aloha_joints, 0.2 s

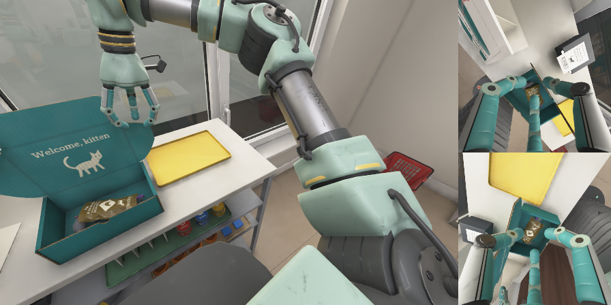R joints 119 21 -95 76 -101 117 28, 534 -84 1069, 2 13 -99, -98 20 1, 40, tips 0 -29 146, 24 14 147, -24 14 146. L joints 129 31 -115 79 -100 104 8, 579 218 1063, 20 3 -98, 98 -3 20, 32, tips 0 24 146, 21 -12 146, -20 -12 146. Torso joints 243. Base. Camera 95 -49 1288, 61 -45 -65, -59 -81 0
[2.243, 0.533, -2.000, 1.381, -1.738, 1.821, 0.139, 0.23, 0.000, 0.024, 0.146, 0.021, -0.012, 0.146, -0.020, -0.012, 0.146, 2.077, 0.375, -1.663, 1.319, -1.757, 2.034, 0.496, 0.28, 0.000, -0.029, 0.146, 0.024, 0.014, 0.147, -0.024, 0.014, 0.146, 0.243, 0.000, 0.000, 0.000]

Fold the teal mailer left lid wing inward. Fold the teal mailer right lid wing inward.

[2.241, 0.536, -1.996, 1.385, -1.740, 1.812, 0.146, 0.24, 0.000, 0.025, 0.147, 0.022, -0.013, 0.147, -0.021, -0.013, 0.147, 2.038, 0.379, -1.712, 1.129, -1.744, 2.020, 0.147, 0.25, 0.000, -0.028, 0.146, 0.023, 0.014, 0.147, -0.025, 0.014, 0.146, 0.243, 0.000, 0.000, 0.000]
